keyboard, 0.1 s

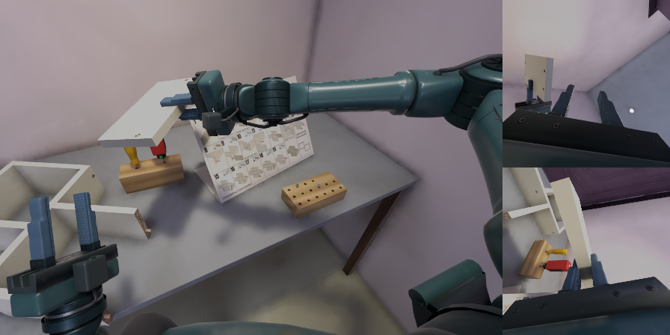R -160 225 427, -94 21 27, -22 -97 -4, 18. L -257 251 204, -16 -70 69, -26 -65 -72, 45. Base. Head -22 42. Camera 580, 0 67 74, 100 0 0

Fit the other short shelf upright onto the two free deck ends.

R> x18 B -2 17 -1.6
